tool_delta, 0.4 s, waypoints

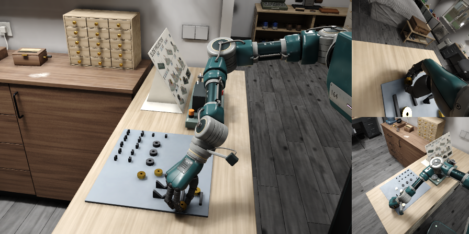R 32 670 694, -1 100 -1, -79 -1 -62, 18, tips 15 30 124, 24 62 126, 6 64 125, -10 42 56, -22 42 51. Base. Camera 695, 1 49 87, 100 -2 0

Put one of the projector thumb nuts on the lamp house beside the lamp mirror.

R488488467500500498485t501513496i499494498m500494498r500500500l501499501 B500500500
